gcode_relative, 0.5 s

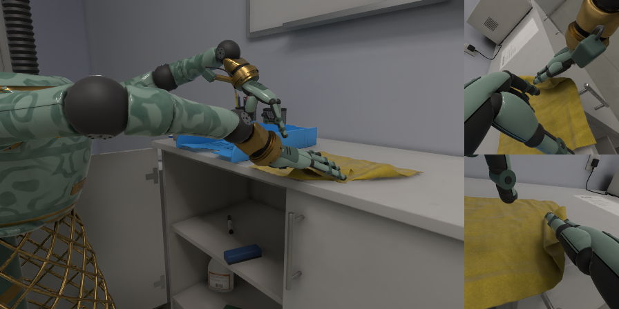R 583 -39 322, 18 55 -82, 98 -18 10, 25, tips 47 87 63, 23 120 81, 3 129 86. L 526 23 416, 2 -1 -100, -81 58 -2, 60, tips 13 11 103, 13 -88 104, 5 -37 63. Camera 431 -611 508, 4 98 -22, 100 -4 -1

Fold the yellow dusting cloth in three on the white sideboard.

T1 G91 G1 X0.0 Y0.1 Z-1.7 A-0.1 B0.5 C0.1 S23.3
T1 M100 (middle) 0.0 -0.2 -1.1
T2 G91 G1 X13.5 Y-4.0 Z-29.0 A0.0 B0.1 C-0.5 S40.1
T2 M100 (thumb) 0.1 -13.0 1.1
T2 M100 (index) -0.3 12.7 1.5
